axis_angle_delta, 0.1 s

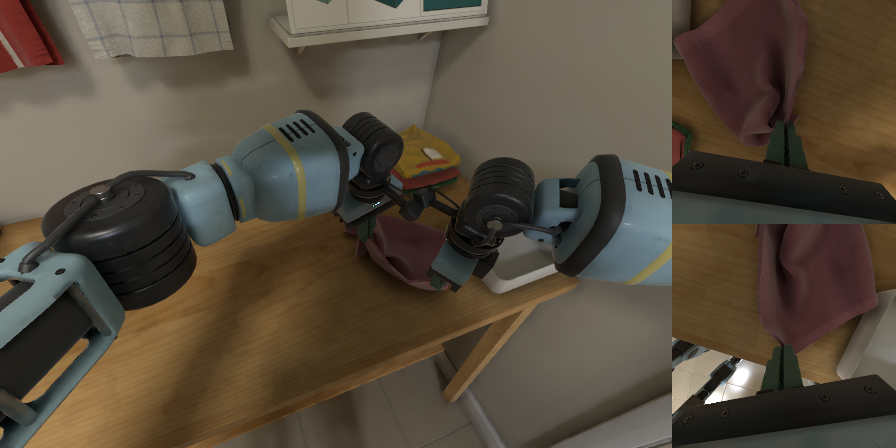R 503 -174 78, 14 8 -99, 81 -59 7, 2. L 610 -57 80, 12 -4 -99, -53 84 -10, 3. Base. Head 0 45. Camera 192 0 521, 71 0 -71, 0 -100 0

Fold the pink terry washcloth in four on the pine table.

right position: 0.2 0.0 1.3; rotation: 0.00 -0.33 0.94 2.1; gripper: 0.2
left position: -0.3 0.5 1.2; rotation: -0.37 -0.17 0.91 2.7; gripper: 0.1
base: 0.0 0.0 0.0
